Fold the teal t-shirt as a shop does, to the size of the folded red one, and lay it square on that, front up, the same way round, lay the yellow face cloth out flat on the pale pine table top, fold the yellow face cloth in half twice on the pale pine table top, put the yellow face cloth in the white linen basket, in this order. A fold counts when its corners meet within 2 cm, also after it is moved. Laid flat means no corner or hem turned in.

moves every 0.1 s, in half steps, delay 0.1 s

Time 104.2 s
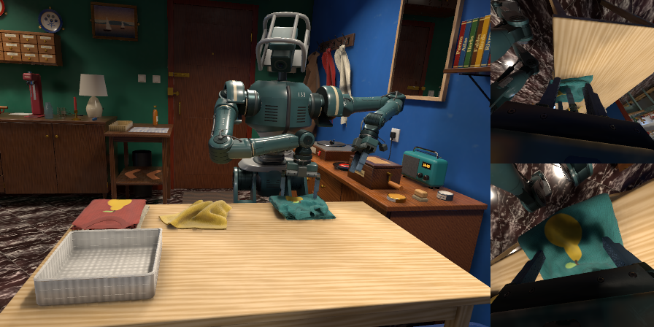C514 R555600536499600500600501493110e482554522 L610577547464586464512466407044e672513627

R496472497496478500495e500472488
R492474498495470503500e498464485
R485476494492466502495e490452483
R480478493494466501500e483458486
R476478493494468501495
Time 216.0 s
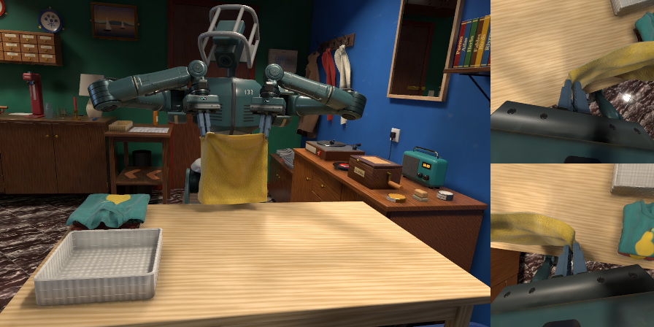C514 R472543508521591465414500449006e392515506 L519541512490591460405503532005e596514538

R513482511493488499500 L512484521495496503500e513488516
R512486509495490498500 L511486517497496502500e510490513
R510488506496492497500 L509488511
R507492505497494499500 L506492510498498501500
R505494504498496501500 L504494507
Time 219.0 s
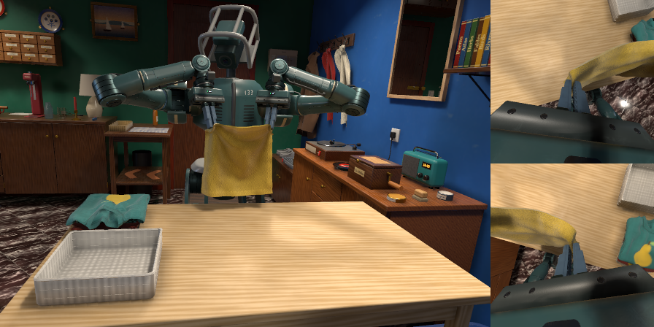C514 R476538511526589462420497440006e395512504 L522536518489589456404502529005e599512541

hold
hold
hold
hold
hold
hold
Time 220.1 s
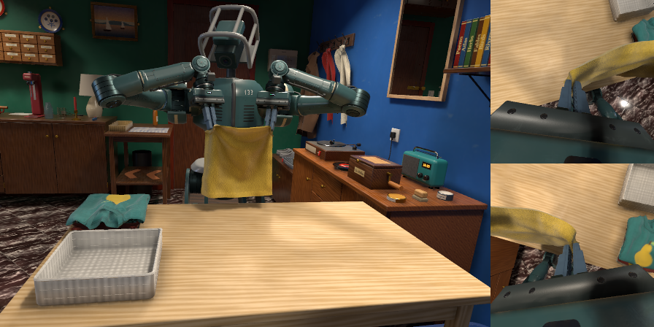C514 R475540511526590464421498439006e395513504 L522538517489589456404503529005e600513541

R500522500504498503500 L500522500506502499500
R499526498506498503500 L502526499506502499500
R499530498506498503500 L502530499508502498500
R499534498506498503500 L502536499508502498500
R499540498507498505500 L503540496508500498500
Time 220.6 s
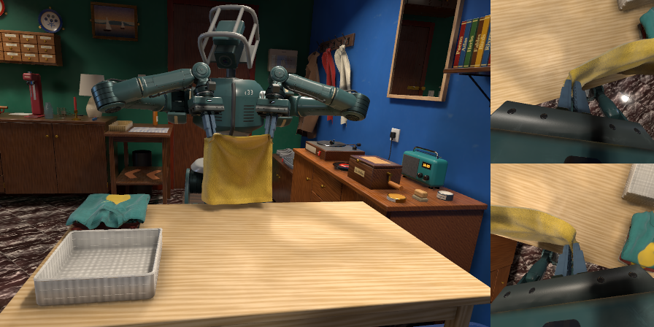C514 R475548511523592469422499438006e394518504 L523546517490592462405502531005e600518541

R501542493 L503540494506500499500
R502542487504500503500 L502540492504500500500
R503540485 L502540487
R502536483501500502500 L504538482501500497500
R503532477499500503500 L504534479
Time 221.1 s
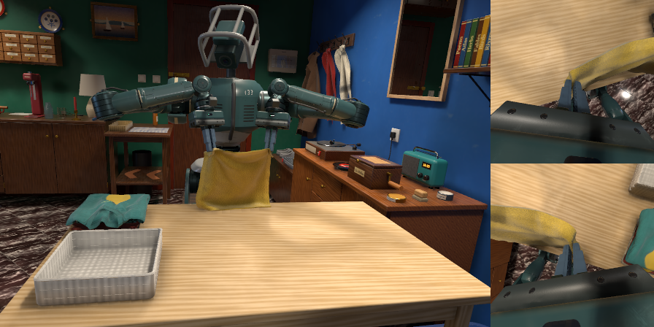C514 R476559507521594472422499437006e393525505 L524557514491594466405502530005e601524542

R505530472 L504532475
R505528468498500501500 L506528469497500499500
R506526465496500500500 L507526467
R506524462496500500500 L507524464497500499500
R506524462 L507526464498500497500
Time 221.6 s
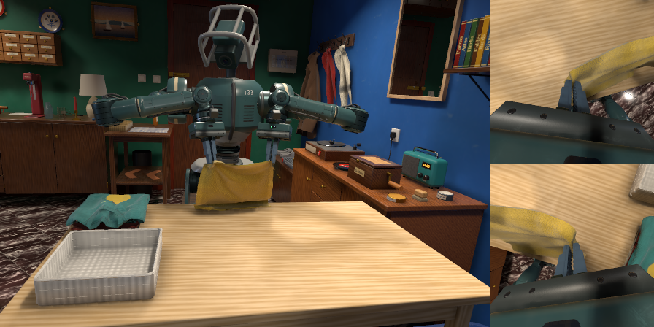C514 R477566499520593470422497438006e393528505 L525564506492593465405503531005e601528543

R506526465498500501500 L506526465
R505528468499500503500 L506526465
R507528467502500503500 L507528467502500499500
R507528467504500503500 L505528468504500500500
R505528468505498502500 L505528468506500499500
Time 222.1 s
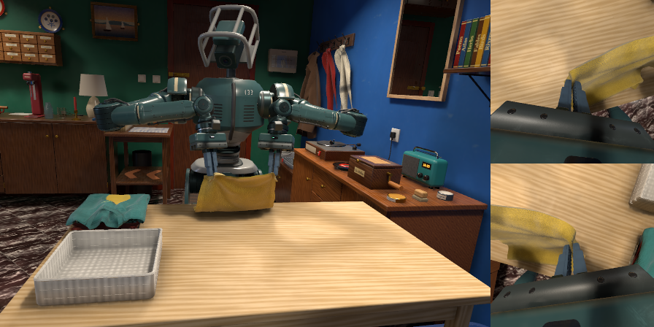C514 R479575489517594471422495438006e395532505 L527572496494594466405505531005e599532542

R506528469505498502500 L506528469506500499500
R506528469504500503500 L506530469506500499500
R506528469504500503500 L508530468
R506528469505500504500 L505530468503502498500
R506528469505500504500 L506530469506502499500
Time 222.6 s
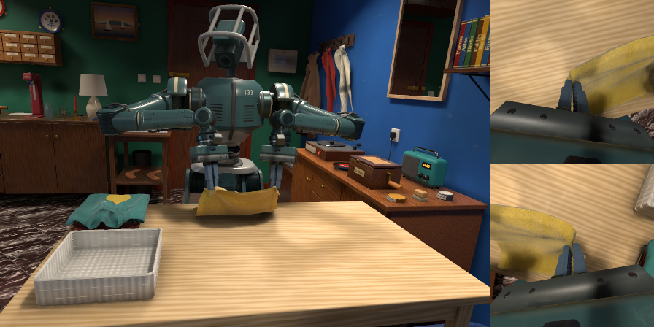C514 R481583480515596476423496437006e398535504 L529581487495596471405504532005e597535540

R505530468506500503500 L506528469508500498500
R506530469506500503500 L506528469508498498500
R506530469507500505500 L504530470508500498500
R506528469507500505500 L504532470510500497500
R506530469507500505500 L506530469510500497500
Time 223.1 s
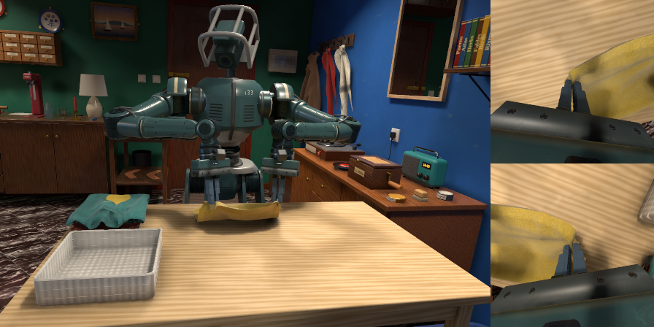C514 R482590472511598482423497436006e403537503 L530588479496598478405504532005e593537537

R504530470507500505500 L506530469508500498500
R504530470507500505500 L506530469508498498500
R507530471507500505500 L504532470510498497500
R507530471508502507500 L505532472510500497500
R505530472508502507500 L506530474508500498500
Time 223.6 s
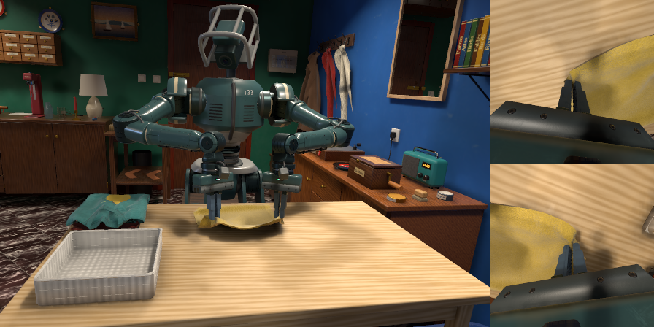C514 R484600463505599490423498437006e413540500 L532597470499599489405503532005e584540531

R505526476507502505500 L504526475509498500500
R504524479506502503500 L503524477509498500500
R502520483505500502500 L504520482506498499500
R503518485504500503500 L503518485503498498500
R502512487504500503500 L502514487503500498500
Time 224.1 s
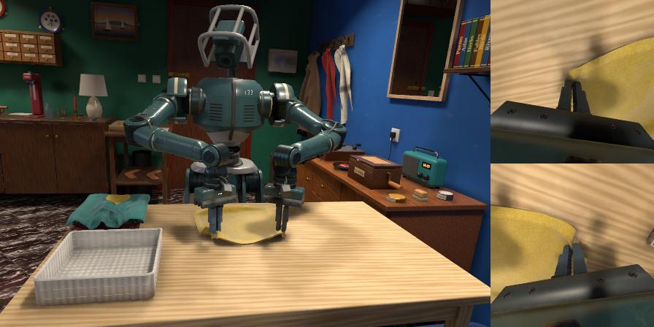C514 R485606458502600496422499437006e420542499 L533604464500600496405502530005e577542527

R502510492 L500510491504500500500
R501508493501502502500 L502506495
L500504496
R501500497500500500500
R499500498
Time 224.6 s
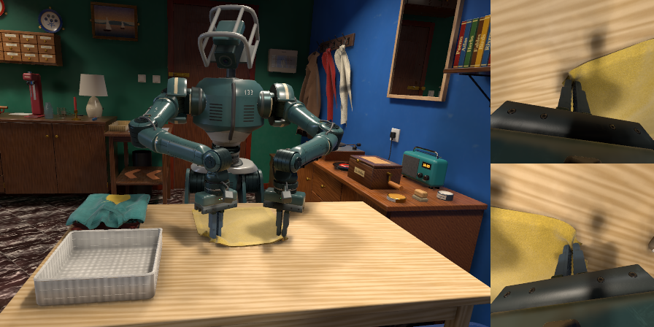C514 R485608456500600498422499438006e423542499 L533606463500600498405501530005e575542526

hold
hold
R499500498500500500519 L504500500502500499519
R495500496500500500540 L506500499502500499540
R492500493500500500540 L509500495500500500540
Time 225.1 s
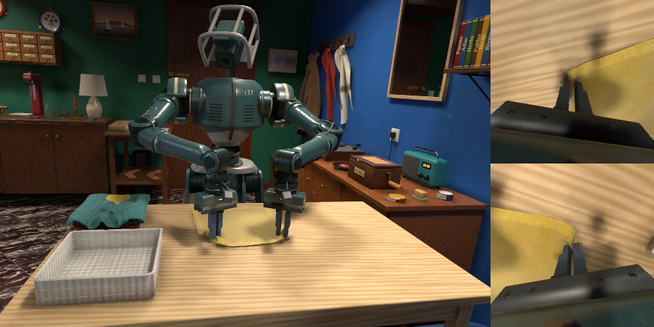C514 R485608456501600498422499438011e423542499 L534606463501600498405501530015e575542526

R489500492500500500540 L511500496498500501535
R492500493 L511500496
R494498494 L510500497
R494496494 L508496498
R493492495 L506490499
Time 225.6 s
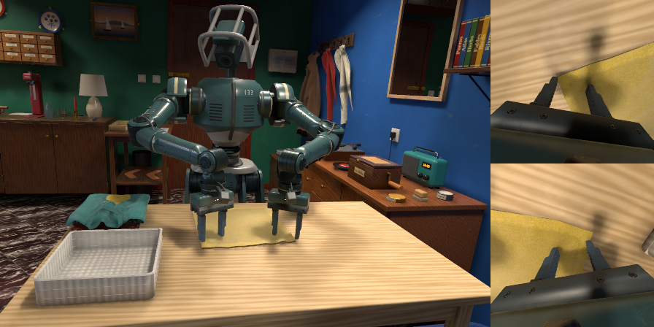C514 R483608454501600498422499438055e422542499 L536606462500600498405501530054e576542526

R494484497 L505482497
R497474499 L503476498
R500466500 L502468499
R501462502 L498462501
R504460503 L496460500
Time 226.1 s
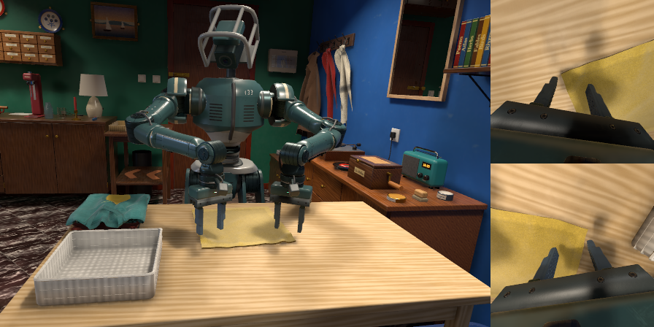C514 R482600454501600498422499438056e420538498 L537598461500600497405501530054e577538526

R506462503 L494460501
R507466505 L492466502502500499500
R506476506 L492476502
R502488503 L497488502
hold
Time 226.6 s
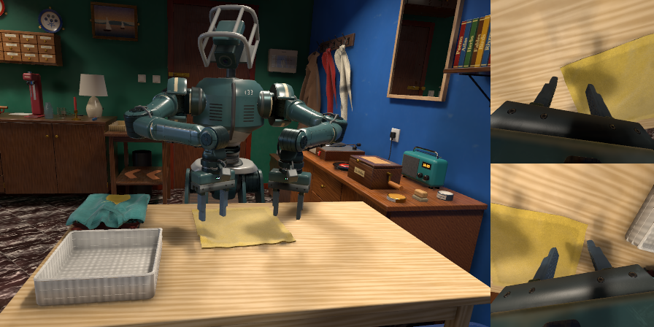C514 R483592455501600498422499438056e420535498 L535590462500600498405501530054e577535525

hold
hold
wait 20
R502506499 L498506501
R501512497500498500497 L497514499500502500500
R502522495503494501500 L496524500500504500500
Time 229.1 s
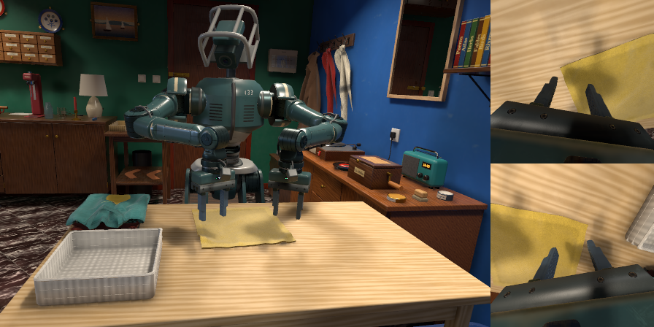C514 R483594454501600498422499437056e421535498 L535591462500600498405501531054e577535525

R502530495503492501500 L496530500500506500497
R503536494501494502500 L496534500503506501500
R503536494500494500500 L496534500503506501500
R503534494502492499500 L496536500500506500500
R501532493502494499500 L496534500500506500500
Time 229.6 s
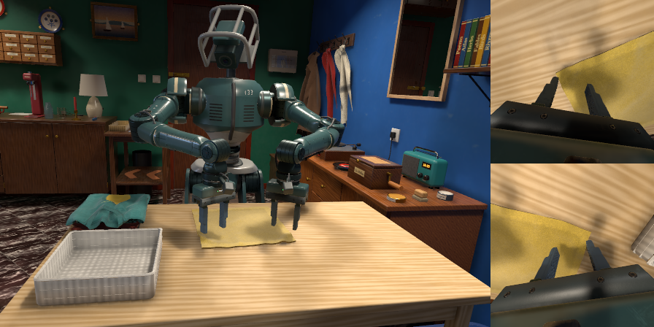C514 R484602453500600500426500433053e424538498 L534600462500600499407500536051e575539525

R502524495500496500497 L496524500
R503516496500496500500 L498516501500502500500
L498508501500502500500
hold
hold
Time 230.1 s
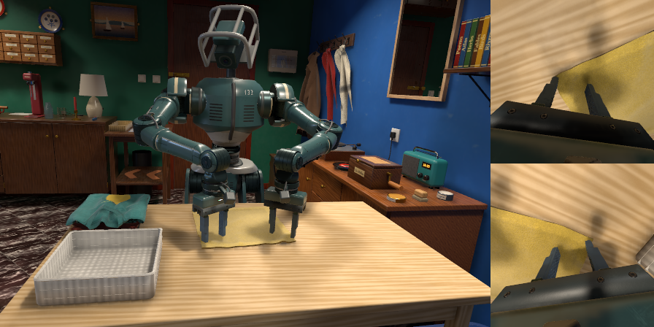C514 R484607452500600501429501430050e426541499 L534605462500600500408500538051e574541525

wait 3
R499506498 L502504499
R497514499499500503500 L502512499501500502500
R498516501 L503516501
R500512500 L500512500
R500508500 L500508500
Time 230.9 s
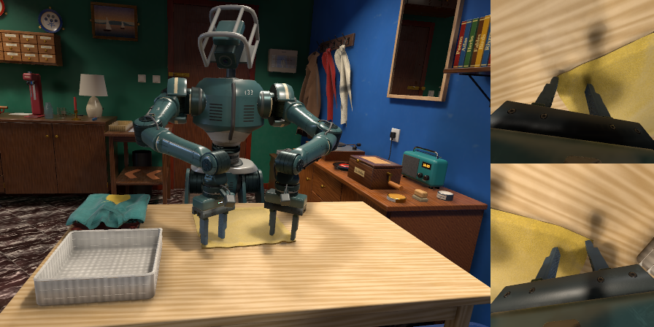C514 R484609452499600500429500430050e427542499 L534607462499600500408499538051e573542525

R500508500 L500506500500502500497
R500506500 L500508500
R500506500 L500508500
R500508500
hold
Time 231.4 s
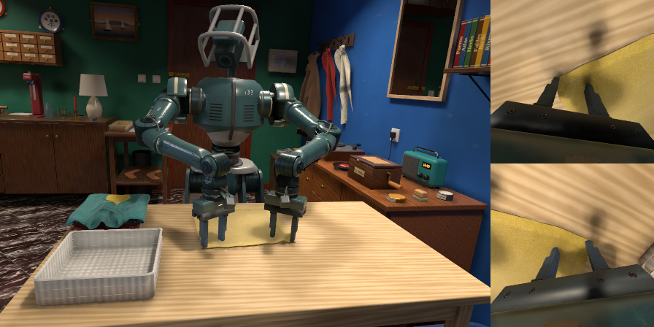C514 R484610452500600500429500430050e427542499 L534608462499600500408500539049e573543525

L500508500
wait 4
R500508500500500500500
hold
hold
L498508501
R504508503 L497508502
R505508504500500500493 L495508503502500499494
R506508506 L491508505
R506508506500500500490 L491508505500500500490
R506508506 L493508504
